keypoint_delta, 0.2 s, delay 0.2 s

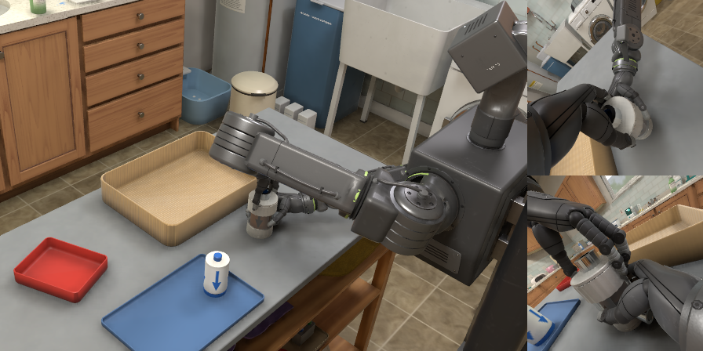R 94 953 1213, -62 28 -73, -76 0 64, 57, tips 13 7 105, 17 76 105, 3 77 106, -11 77 102, -24 74 92. L 93 902 1214, -9 99 -12, -56 -15 -82, 66, tips 16 -4 106, 18 -82 105, 3 -82 105, -10 -76 102, -23 -77 90. Base. Camera 1800, 6 56 82, 99 -11 0

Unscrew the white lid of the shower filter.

R501501500489499510511499492t503539490i500477498m500486499r501492500l500497501 L494499502557504496477498495t499464494i499527500m500515499r501502500 B500500500
